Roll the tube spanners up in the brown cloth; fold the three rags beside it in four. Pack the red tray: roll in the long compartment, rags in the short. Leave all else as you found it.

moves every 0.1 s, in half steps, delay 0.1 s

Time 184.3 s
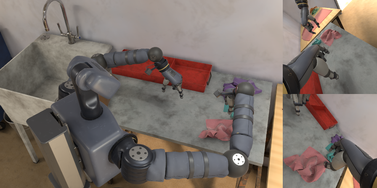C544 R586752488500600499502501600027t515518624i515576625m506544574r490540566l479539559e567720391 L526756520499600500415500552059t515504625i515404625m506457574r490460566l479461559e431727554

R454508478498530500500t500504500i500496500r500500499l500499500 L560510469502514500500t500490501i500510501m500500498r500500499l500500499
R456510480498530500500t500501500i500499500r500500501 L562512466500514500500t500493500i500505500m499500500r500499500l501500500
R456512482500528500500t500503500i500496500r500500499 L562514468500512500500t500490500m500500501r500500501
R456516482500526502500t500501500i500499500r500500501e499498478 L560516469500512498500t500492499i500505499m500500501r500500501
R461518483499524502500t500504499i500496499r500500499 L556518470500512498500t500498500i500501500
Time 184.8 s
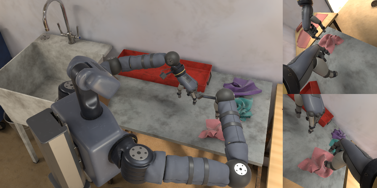C544 R572755482500600499531501595021t515522624i516572625m506544574r490540566l479539559e567720380 L545760510499600500423499564043t515492625i515412625m506457574r490460567l479461560e454729545

R464518486498524500500t500501500i500499500r500500501 L555520472502510500500t500495500i500508500m500500498r500500498l500500499
R466520488498522500500t500503500i500496500r500500499 L553522473502510500500t500498500i500504500m501500500r500500499l499500500
R470522489498518500500t500501501i499499501r500500501 L549522474500510498500t500490500i500512500m500500501l499500500e547496466
R473524490498514500500t500504499i500496499r500500499 L546524477500508498500t500490500i500512500m500500501r500500501l500500501
R475526492500512500500t500507499i500493499m501500497r500500497l501501498 L544524477500506500500t500491500i500511500l501500500
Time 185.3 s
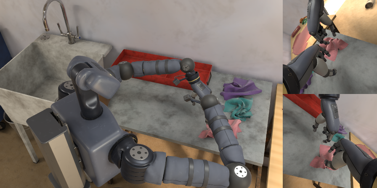C544 R564761479499600498548502588018t515524624i515570626m506544574r490540566l479539559e566722379 L558765503499600500429499571031t515485625i515422626m506457574r490460565l478461560e466729536

R480530495500510500500t500499500i500499500m500500501r500501500l500501500 L538526478500506500500t500492500i500505500
R485536496500510500500r500500501l500500501 L535528481t500497500i500503500
R487544497500508500500m500500502 L529532485501504498500t500500499i500501500
R489552497 L525536486t500496499i500507499m500500499r500500499l500500499
R491552498500504500500 L522536489500502500500t500499500i500501500m500499500r499500500l501500500
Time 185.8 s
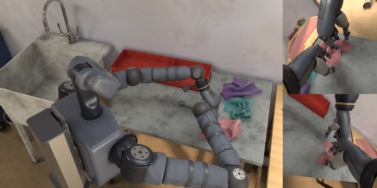C544 R559772478499600498555502583017t515524624i515569625m506544574r490540566l478539560e565728379 L569774497499600501433499574018t515477624i515431625m506457574r490460566l479461559e477731524

R494546499e496516501 L518532489500502500500t500495499i500504499m500500499r500500499l500500499
R496528499 L509518494t500501500i500497500m500500501r500500501l500500501
Lt500501500
hold
hold
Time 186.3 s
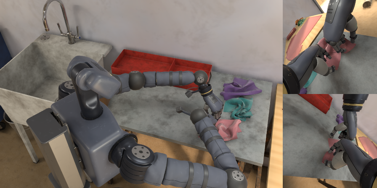C544 R558779477499600498557502582017t515524624i515569625m506544574r490540566l478539560e565731379 L571779496499600501434499575017t515476624i516431625m506456575r490460567l479461560e479732520

hold
R502508500 L502508500
R502514500 L502514500
R502518500 L501516498
R502516500 L501514498r500500499e501500498
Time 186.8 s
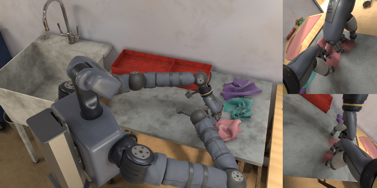C544 R558781477499600498557502582017t515524624i515569625m506544574r490540566l478539560e564732379 L571781496499600501434499575017t515476624i516431625m506456575r490460567l479461560e479733519

R500510500 L500510500e500494502
hold
Ri500501500
hold
Ri499501500
R500502500 L500502500
R500504500 L500504500
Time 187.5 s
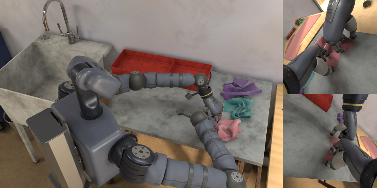C544 R558783477499600498557502582017t515524624i515569625m506544574r490540566l478539560e564732379 L571783496499600501434499575018t515476624i516431625m506456575r490460566l479461560e480732520

R500504500 L500506500
R500504500 L500506500t500498500i500502500
R500506500t500506499i501495499m500500499r500500499l500500499 L500506500t500492499i500507499m500500499l500500499
Rt501512497i502489497m500500497r500500497l501500497 L500508500t501483496i501516496m500500497r500500497l501500497
Rt501516496i502485496 Lt502477493i503522493
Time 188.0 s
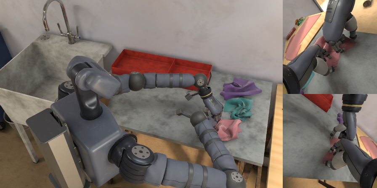C544 R558783477499600498557502582016t515525624i515568625m506544574r490540566l478539560e564732379 L572783496500600500433500575015t515474624i516432625m506456574r490460566l479461560e480732519

R500506500t501511497m500500497r500500497l501501497 Lt501485495i502514495m500500497r500500497l501500497
R500504500t500504500i500496500m500500497r500500497l501501497 Lt500496500i500502500m500500497r500500497l501500497
R500504500t500498501i500502501m500500497r500500497 L498504500t500500501i500499501m500500497
Rt499496502i499504502m500500497r500500497l500500498 L500506500t500502502i500498502m500500497r500500497l500500498
Rm500500497l500500498 Lt500503501i500498501m500500497r500500497l500500498
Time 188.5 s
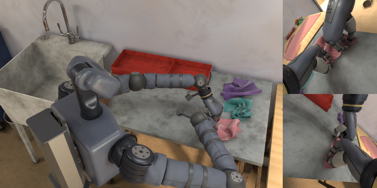C544 R558783478499600498557502582000t516539621i517555622m507544569r490540561l479540555e564733379 L571784496500600501434499575000t516461622i517444622m506456570r490460561l479461555e480733519

R500506500t499495502i499505502r500501499l500501499 Lt499504502i499497502m500500497r500499498l500499499
Rm500500499l500501500 Lr500499500
Rt500495501i499506502m500500502r500501501l500500501 Lt500505502i499495502m500500501l500500501
R502508500t500493502i499508503m500500505r499500503l500500503 Lt500508502i499492502m500499504r500500502l500500502
Rt500491502i499509503m500500504l500499504 Lt500510502i499491502m500500505r499499505l500501505
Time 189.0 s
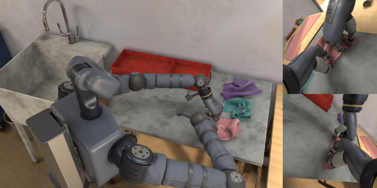C544 R558783478499600498557502582000t516537622i516556623m507544567r491541560l479541554e564733379 L572783495500600501434499575000t515462623i516444624m507456566r490459559l479460554e480733519

Rt499492502i498510503r500500502l500499502 Li499491502m500500503r499500504
Rt499492502i498512503m500500502r500500502l500500502 Lt500509501i499491501m500500502r500500503l500500504
R502508500t499493501i498513502r500500502l500500502 Li499492501m500500502r500500502
Rt499492501i498515502m499500502r500500502 Lt500507500i498492501r500500502
Ri498515502m499500502r500500502 Lt500506501m499500502
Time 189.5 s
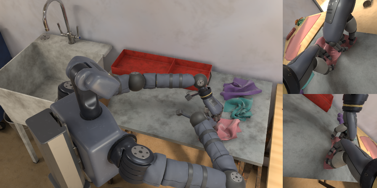C544 R558783477499600498557502582005t515531624i516558624m507543572r490540564l478540558e564733379 L571783495500600501434500575009t515470624i516437625m507456572r490459565l478461559e480733519

Rt500494501i498514503m500500502r500500502 L501510504i498493502
Ri498513503l501500501 Lt500497500i500499501
Rt500500501i499509502 L500510502t501491498i501505499m500500499r500500498l501500498
Rt501509498i501498499m500500499r500500499l501500499 L500510502t501487497i502509497m500500497r500500497
Rt501511498i501495499m500500497r500500497l500500497 Lt501492498i501507498l501500497
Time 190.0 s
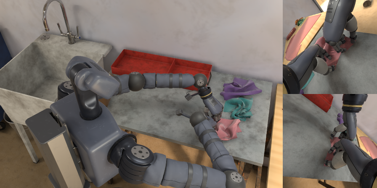C544 R558783477500600499557501582016t515524625i515566625m507544574r490540566l479540559e564733379 L571783495500600501434500575011t515471624i515435625m506456573r490459565l478461560e480733519

R502508500t501510498i501494499 Lt500495499i500505499m500500497r500500497
R500508498t500511497i501489497m500500497r500500497l500500498 L499508502t501493498i501507498m500500497r500500497l500500498
Rt501517494i502483494m500500497r500500497l501501498 Lt501487496i502512496m500500497l500500498
Rt502520492i503480492m500500497l501501498 Lt502485494i503514494m500500497r500500497l500500498
R500506500t502516494i503485494m500500497r500500497l500501498 Lt501487495i502513495m500500497l501499498
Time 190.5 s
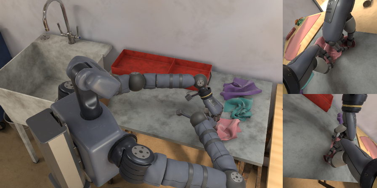C544 R558783477499600498557502582000t516540622i516556622m507544569r490540562l479540556e564733379 L572784496500600501434500575000t516460622i517444623m506456568r490460561l479460555e480733519

Rt501514495i502488496m500500497l500500498 Lt501489496i502511496m500500497r500499497l501499498
Rt502515494i503487495m500500497r500501497l500500498 L500508502t501487495i502513495m500500497l500499498
Rm500500497l500501498 Lt501485494i502515494m500499498r500499498l500500498
Rt502518493i503483493m500500497r500501498l500501498 Lt501482492i502518492l500499498
Rt502520491i502481491m500501498r500501498 Lt502477489i503523489m500499499r500499499
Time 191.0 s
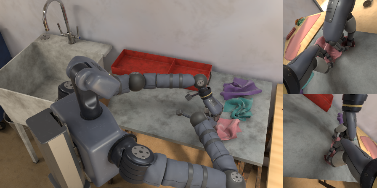C544 R558783477499600498557502582000t516541622i519556623m507544565r490541558l478541552e564733379 L572784496500600500434500575000t516460622i517444623m506455563r490459557l479459552e480733519

Rt502522490i500479490 Lt503476489l500499499
Rt505518491i500483491m500501499r499501499l500500499 L499510502t503475488i505524488r499499499
R502504500t508516493r499501499 L499510502i504525488r499499499
Rt508515493i502487493 Lt503474487
R502506500t509513495i502489495 Li505526487
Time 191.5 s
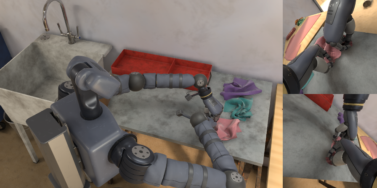C544 R558784477499600498557502582000t509549619i518547620m507545563r490542556l478542551e564733379 L571784496500600500434500575000t516460622i516445623m506455563r490458556l478458551e480733519

Rt508510496i501491496r500501500 Lt503474488i505525487
Rt508508497i501493497 L499510502t503475489i505524488
R502508500t508507498i501494497 Li504523489
Rt509510497i502491496 Lt503474488i505525488
Rt510518491i504484491 L500510502t503473487i505527486
Rt510519490i503482490 L500510502t503472486
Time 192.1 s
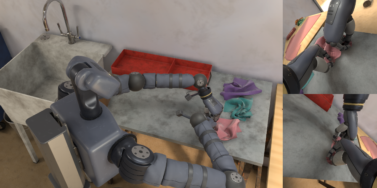C544 R558784477499600498557502582000t508549619i518547621m507545563r490543556l478542551e564733379 L571783496500600500433500575000t516460623i517444624m506455563r490457556l478458551e480733519

Rt509518490 Li505528485
hold
Rt509516492 L500508502t503471486
hold
Li505528485
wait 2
R502502501 L499504502
R502496501 L497498505
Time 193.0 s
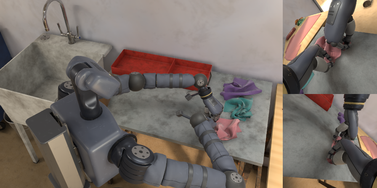C544 R558784477499600498557502582000t509553618i519541619m507545562r490543556l478542551e564733379 L571783496500600500434500575000t516460623i516445624m506455563r490457556l478458551e480733519

R500488500 L495490505
R500482498 L495484505
R500480498 L495482503
R500482500 L495482503
R500486500 L495484503
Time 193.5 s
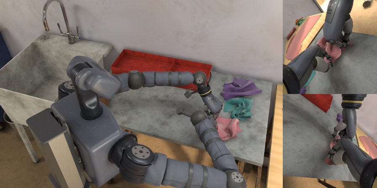C544 R558780477499600498557502582000t509553618i519541619m507545562r490543556l478542551e564732379 L570780497500600501433499575000t516460623i516444624m506455563r490457556l478458551e478731522

R500488500t506488507i497514507m499498512r500497510l501497509 L497488503
Rt506490507i497512507
Ri498509506 L498498500
Rt507495502i499503502
R500500500t509507498i501494497m500500498r500500498l500501498
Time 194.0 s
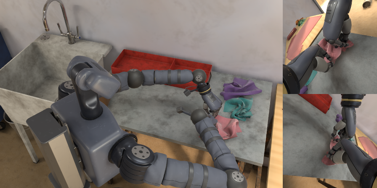C544 R558779477499600498557502582000t507549622i518547624m506543573r490540566l479539559e565731379 L570778497500600501434499575000t516460623i516444624m506455563r490457556l478458551e478731523

Rt507499501i500502501m501500497r500500497l501500497 L500500500
R501496498t507498501i500504501r500500498l501500498 L498498500
R503492495t506493502i500507502m500499500r500500501l501500500 L497492503
R504488493t505487502i499513503m500500502r500500502l500500502 L497490505
R506486492t505486502i499517504m500500503r500500502 L495488505
